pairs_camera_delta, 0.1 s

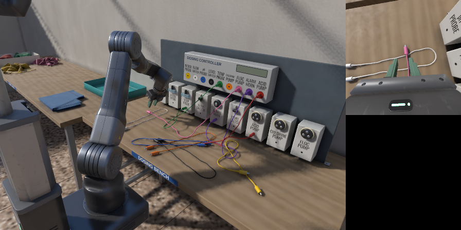R -124 -63 1381, -35 60 72, 75 -28 60, 30. Base. Camera 615, 1 -90 -43

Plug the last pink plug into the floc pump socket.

position x=+1 y=+11 z=+25 rotation rx=+2.1 ry=-4.1 rz=+1.3 | base forward=+0 left=+0 turn_left=+0.0
